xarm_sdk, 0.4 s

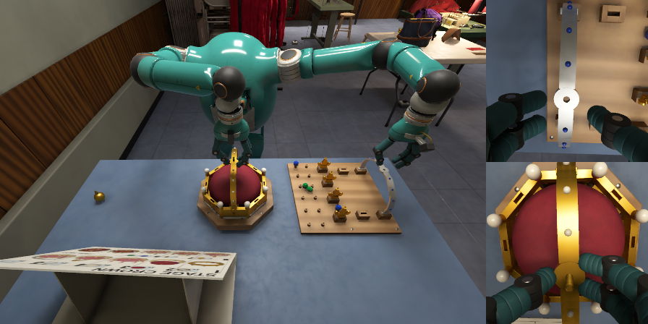R 532 67 981, -3 -1 -100, -13 99 -1, 16, tips 0 -17 145, 12 17 146, -12 16 146. L 471 529 961, -1 -1 -100, 10 -100 0, 33, tips 0 26 145, 12 -25 147, -12 -25 147. Base. Camera 988 157 1421, -71 -10 -70, -12 99 -2
right.set_servo_cartesian([532.4, 66.8, 980.9, -179.4, -1.8, -172.6])
right.set_gripper_position(111)
right.move_thumb(0.0, -17.1, 145.1)
right.move_index(11.5, 17.1, 146.2)
right.move_middle(-11.5, 15.9, 145.8)
left.set_servo_cartesian([471.0, 528.8, 961.2, 179.7, 0.8, 5.6])
left.set_gripper_position(224)
left.move_thumb(0.0, 25.6, 145.0)
left.move_index(11.5, -24.7, 146.7)
left.move_middle(-11.5, -24.7, 146.6)
base.move(0.0, 0.0, 0.0)

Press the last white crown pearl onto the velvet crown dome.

right.set_servo_cartesian([532.6, 66.9, 970.7, -179.5, -1.7, -172.6])
right.set_gripper_position(11)
right.move_thumb(0.0, -3.3, 139.2)
right.move_index(11.5, 5.8, 142.0)
right.move_middle(-11.5, 5.4, 142.3)
left.set_gripper_position(223)
left.move_thumb(0.0, 25.8, 144.9)
left.move_index(11.5, -24.8, 146.6)
left.move_middle(-11.5, -24.6, 146.5)
